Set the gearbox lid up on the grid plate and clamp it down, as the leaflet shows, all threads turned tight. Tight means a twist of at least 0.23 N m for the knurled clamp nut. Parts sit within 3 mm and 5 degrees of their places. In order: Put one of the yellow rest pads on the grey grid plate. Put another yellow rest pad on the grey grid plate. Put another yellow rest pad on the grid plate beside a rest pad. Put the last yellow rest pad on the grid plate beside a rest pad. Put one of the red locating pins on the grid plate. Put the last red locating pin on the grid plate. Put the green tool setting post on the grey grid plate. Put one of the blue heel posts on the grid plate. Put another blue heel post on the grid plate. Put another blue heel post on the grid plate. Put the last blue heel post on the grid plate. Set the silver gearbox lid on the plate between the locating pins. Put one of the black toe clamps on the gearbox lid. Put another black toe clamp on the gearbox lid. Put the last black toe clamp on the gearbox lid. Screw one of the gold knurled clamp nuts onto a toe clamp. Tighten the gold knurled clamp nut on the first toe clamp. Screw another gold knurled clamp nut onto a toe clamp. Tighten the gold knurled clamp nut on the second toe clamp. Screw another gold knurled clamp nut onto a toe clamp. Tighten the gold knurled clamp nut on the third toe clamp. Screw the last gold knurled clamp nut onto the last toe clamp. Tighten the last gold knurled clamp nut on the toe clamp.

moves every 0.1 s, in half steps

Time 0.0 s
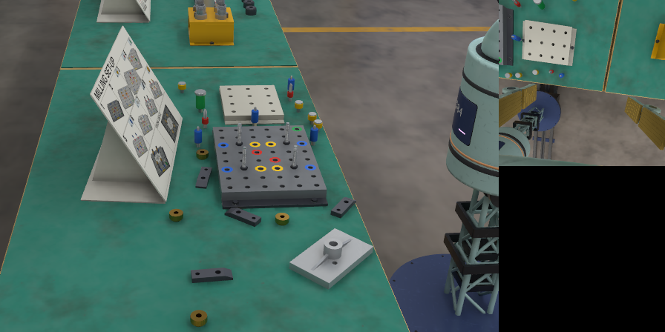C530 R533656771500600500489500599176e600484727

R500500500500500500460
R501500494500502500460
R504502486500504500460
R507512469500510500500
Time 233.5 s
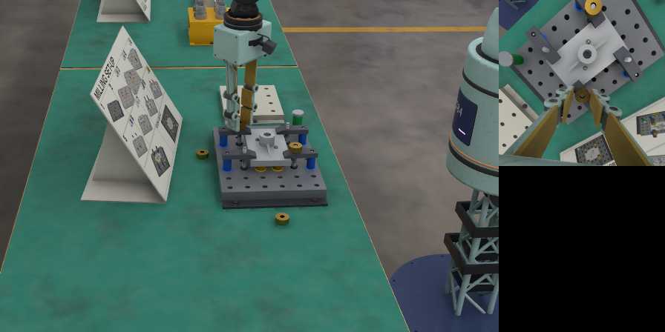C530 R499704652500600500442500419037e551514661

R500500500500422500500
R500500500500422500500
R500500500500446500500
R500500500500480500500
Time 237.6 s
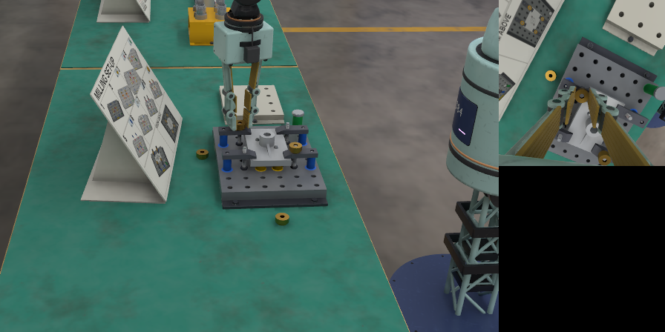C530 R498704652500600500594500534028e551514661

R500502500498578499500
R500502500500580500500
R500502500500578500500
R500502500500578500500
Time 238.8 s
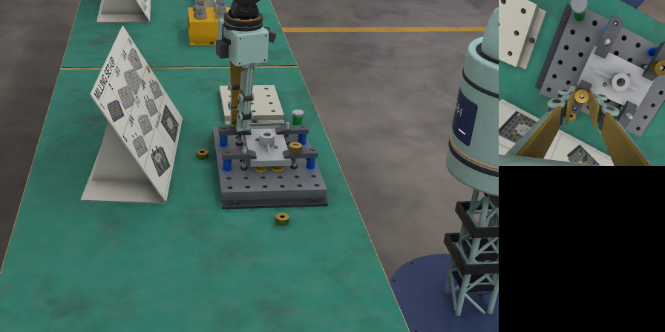C530 R499704652500600500539500408028e551514661

hold
R500500500500500500510
R500500500500500500509
hold
hold
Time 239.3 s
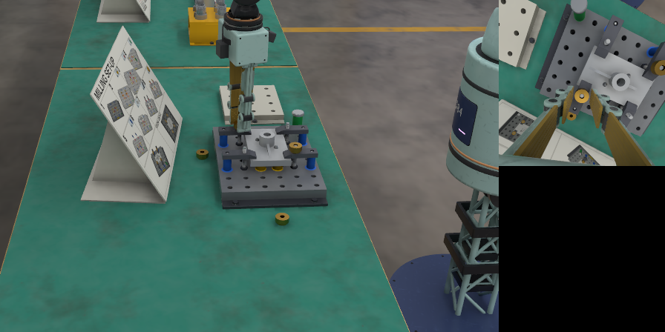C530 R499704652500600500539500408038e551514661

R500500500500484500500
R500500500500452500500
R500500500500428500500
R500500500500422500500
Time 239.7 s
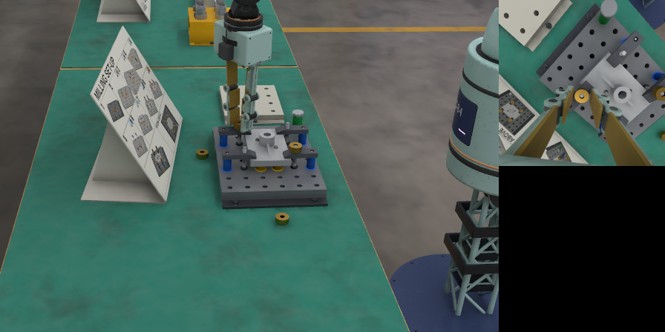C530 R499704652500600500572500431038e551514661

R500500500500420500500
R500500500500420500500
R500500500500420500500
R500500500500422500500
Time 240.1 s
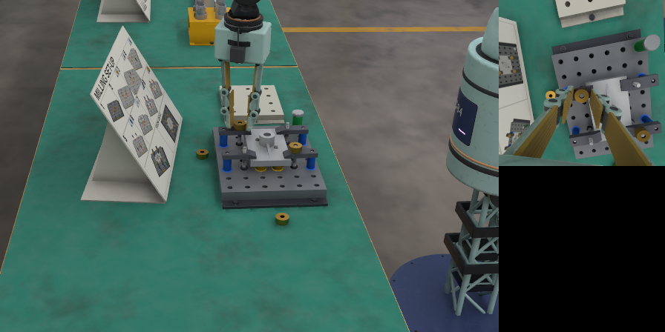C530 R499704652500600500599500486038e551514661

R500500500500422500500
R500500500500422500500
R500500500500420500500
R500500500500420500500
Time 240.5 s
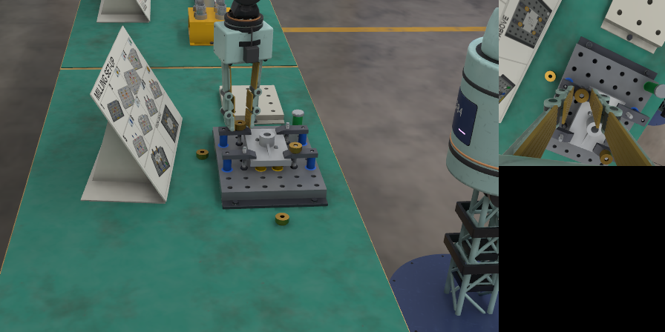C530 R499704652500600500589500546038e551514661

R500500500500422500500
R500500500500422500500
R500500500500420500500
R500500500500420500500
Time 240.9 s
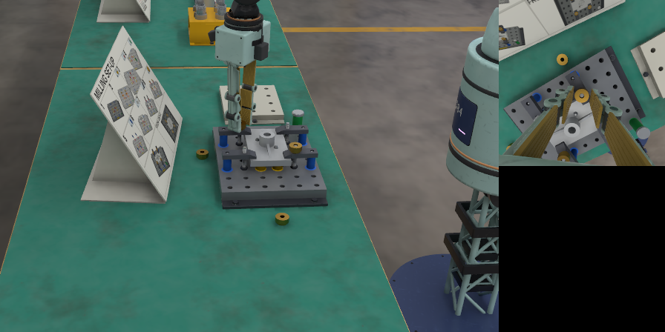C530 R499704652500600500545500589038e551514661

R500500500500422500500
R499500502500422500500
R499500502500422500500
R500498500500420500500
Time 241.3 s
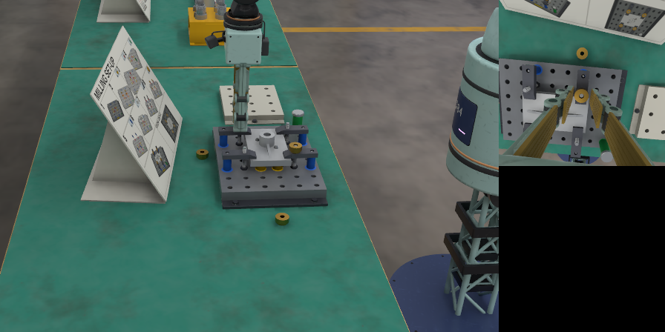C530 R498704652500600499486501599038e551514661

R501498498502420501500
R500500500502422501500
R500500500500422500500
R500500500500422500500
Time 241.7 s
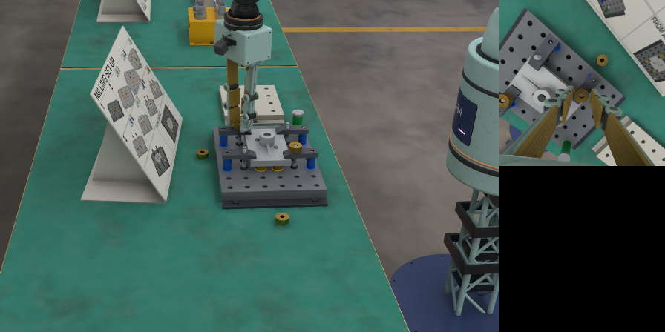C530 R499704652500600500431500572038e551514661

R500500500500422500500
R500500500500420500500
R500500500500420500500
R500500500500424500500
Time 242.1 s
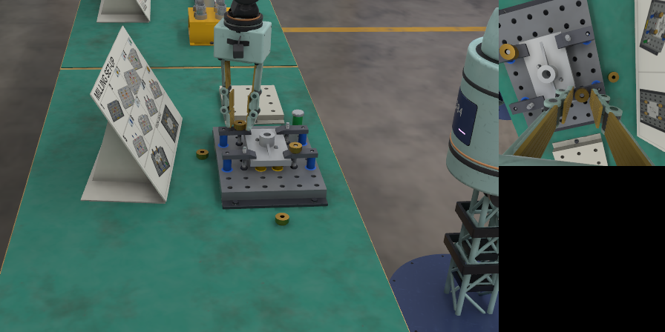C530 R499704652500600500402500519038e551514661

R500500500500452500500
hold
hold
R500500500500500500462
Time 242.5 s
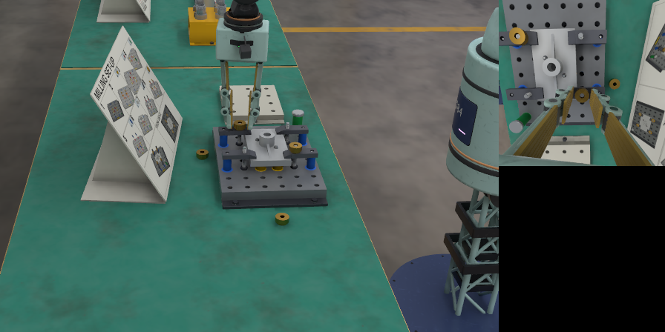C530 R499704652500600500400500505038e551514661

hold
hold
hold
hold
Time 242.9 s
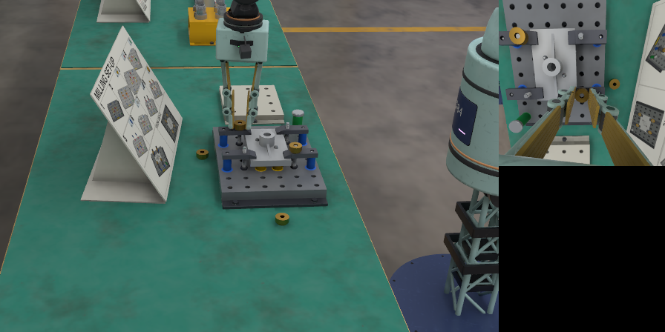C530 R499704652500600500400500504029e551514661

hold
R500500500500504500500
R500502500500532500500
R500502500500564500500
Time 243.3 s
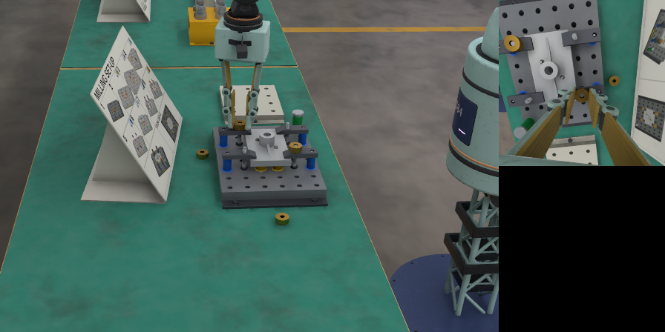C530 R499704652500600500402500522029e551514661

R500504500500578500500
R500504500500580500500
R500506500500580500500
R500506500500580500500
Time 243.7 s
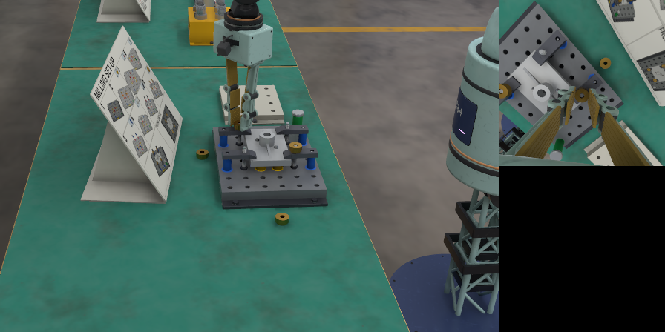C530 R499704652500600500427500569029e551514661

R500506500500580500500
R500506500500580500500
R500506500500580500500
R500506500500580500500
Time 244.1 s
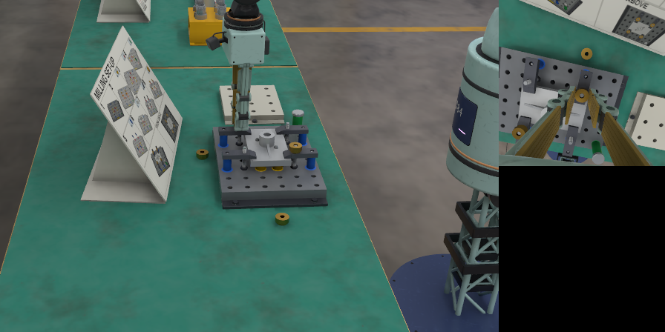C530 R499704652500600500488500599029e551514661

R500506500500580500500
R500506500498582499500
R500506500498582499500
R500506500500580500500
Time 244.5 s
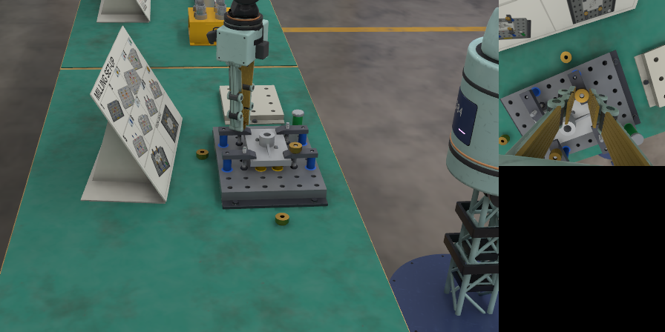C530 R499704652500600500548500588029e551514661

R500506500501580498500
R502506501500582500500
R502506501500584500500
R500504500500584500500
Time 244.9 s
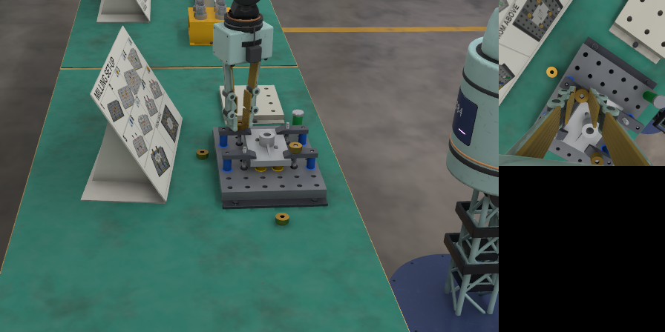C530 R499704652500600500590500544029e551514661

R500504500500584500500
R502504501500582500500
R502504501499582502500
R502502501499582502500
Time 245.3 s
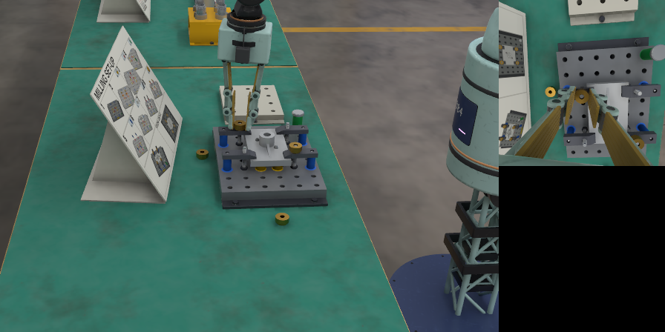C530 R499704652497600499599503484029e551514661

R498502499500582493500
R500502500500584496500
R500502500501582503500
R500502500501582503500
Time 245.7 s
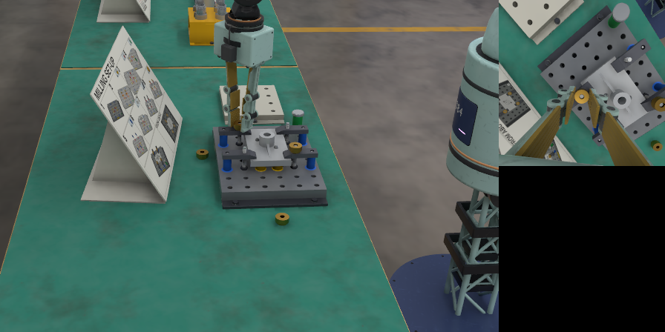C530 R499704652499600500571501429029e551514661

R500500500499582497500
R498500499499564497500
R498500499499534502500
R500500500501510503500
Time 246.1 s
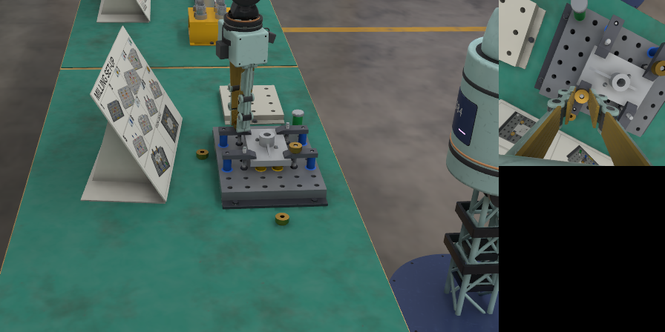C530 R499704652499600499539500408028e550514661

hold
hold
R500500500500500500510
R500500500500500500509
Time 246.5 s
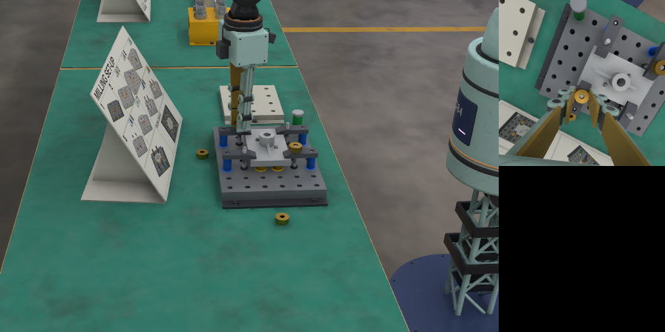C530 R499704652500600500539500408034e551514661

hold
hold
R500496500
R500484500
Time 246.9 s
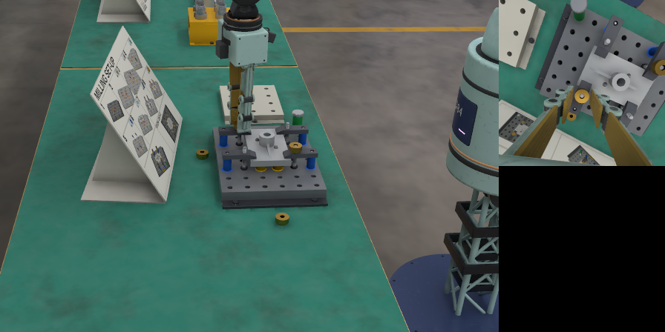C530 R499704652500600500539500408038e551514661

R502470497500494500500
R503458490500486500500
R505456480500474500509
R511462469500460500500
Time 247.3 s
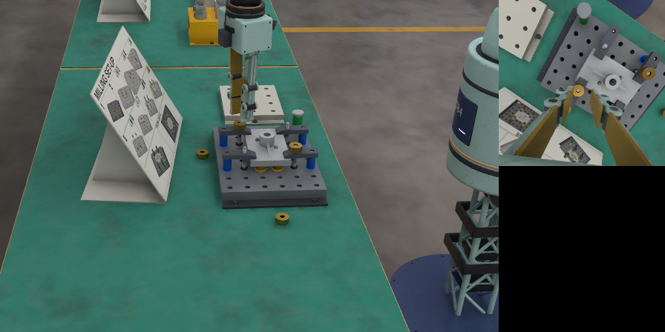C530 R500695649500600500553500415038e556508660

R513474461500450500500
R515484458500444500500
R514494457499442497500
R514498457499442497500
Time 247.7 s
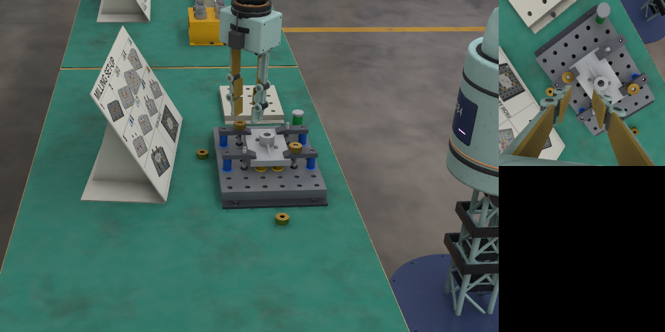C530 R503692640500600500584500445047e561505655

R515502455498444499500
R516504456500444500500
R515506458500444500500
R514508457498444499500
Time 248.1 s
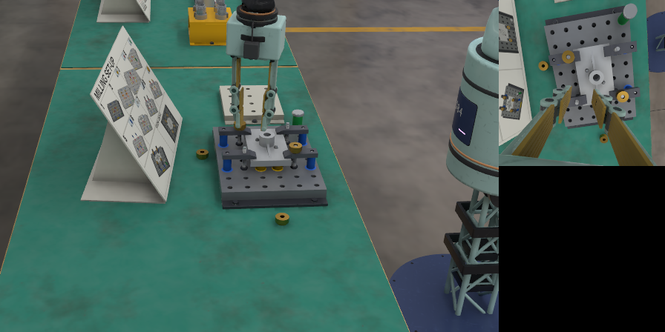C530 R506693631500600501598501481047e562506648

R514510457498444499500
R515512455498444499500
R516512456498444499500
R515512458498444499500
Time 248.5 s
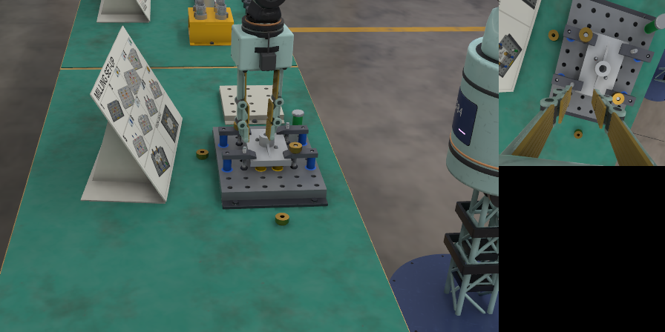C530 R509695620500600501595500531047e563507641

R515514458498444499500
R514516457498444499500
R514516457498444499500
R515516455497444501500
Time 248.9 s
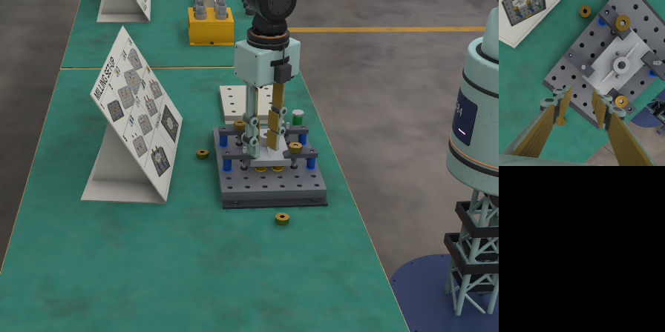C530 R512699611500600501573499568047e563510634

R515518458497444501500
R515518458500444500500
R514518457500444500500
R515518455498444499500
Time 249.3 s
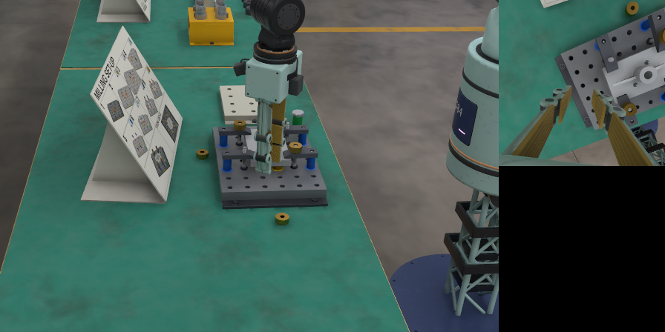C530 R516703601500600501536499593047e563513626

R514520457497444501500
R514522457497444501500
R515522458498444499500
R515522458498446499500
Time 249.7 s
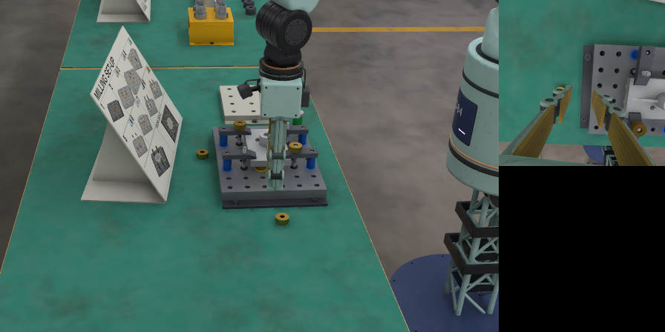C530 R519708591500600501493499600047e564517619

R515522458498446499500
R515524458497444501500
R513524459497448501500
R511522465499456502500
